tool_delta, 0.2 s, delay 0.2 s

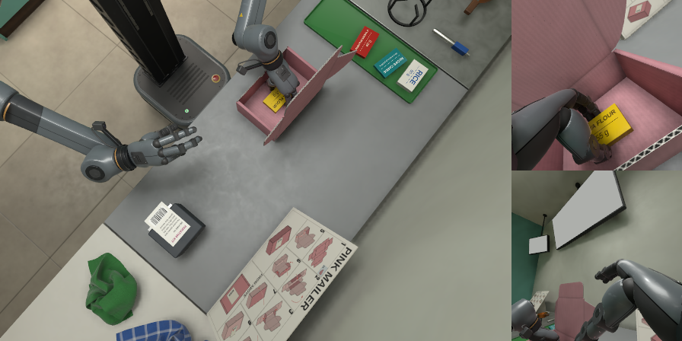R -173 748 196, 77 34 54, 58 -73 -37, 96, tips 17 -13 122, 29 102 125, 6 107 125, -13 40 67. L 87 990 383, 1 100 0, -75 1 66, 53, tips 16 -10 123, 27 -79 124, 6 -80 125, -14 -43 57. Base. Camera 1011, 1 99 13, 100 -1 0

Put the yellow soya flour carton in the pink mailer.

R500500500t500500500i500504499m500499500r500499500 L500500501500500500506t500503500i500497500m500497500r500500500 B500500500
